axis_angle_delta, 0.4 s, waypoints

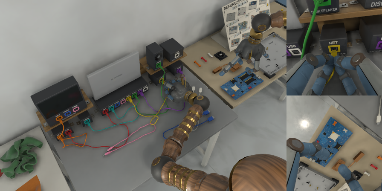R 575 -400 197, 0 0 -100, 98 -17 0, 32, tips 0 -26 163, 144 0 160, 0 26 162, -146 0 158. L 814 -80 43, 93 4 -36, 26 -78 57, 1, tips 0 9 176, 10 0 177, 2 -12 177, -12 1 177. Base. Camera 87 520 1184, 52 -31 -80, -56 -83 -5

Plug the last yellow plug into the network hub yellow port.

right position: 0.0 0.0 0.0; rotation: -0.93 -0.35 -0.14 0.4; gripper: 3.2; thumb: 0.0 0.0 0.0; index: 0.3 0.0 -0.2; middle: 0.0 0.0 0.0; ring: 0.0 0.0 0.0
left position: 0.6 0.1 0.0; rotation: 0.53 0.64 0.55 0.1; gripper: 0.0; thumb: 0.0 -1.4 -0.9; index: -2.3 0.0 -1.5; middle: -0.1 2.3 -1.6; ring: 2.3 -0.1 -1.6
base: 0.0 0.0 0.0
